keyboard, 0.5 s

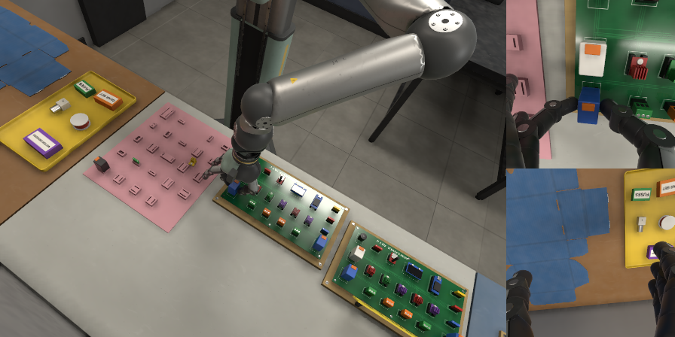R -621 395 742, 0 100 0, 82 0 -57, 126, tips 0 -75 145, 23 74 147, 0 74 147, -23 74 147. L 44 672 373, -7 100 3, 84 7 -53, 21, tips 0 19 144, 23 -82 144, 0 -20 146, -23 -78 145. Base. Camera 728, 11 84 54, 99 -13 0

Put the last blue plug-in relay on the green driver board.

L> r33 z5 thumb 0 1 0 index 0 -15 -10 middle 0 0 1 ring 0 -17 -10
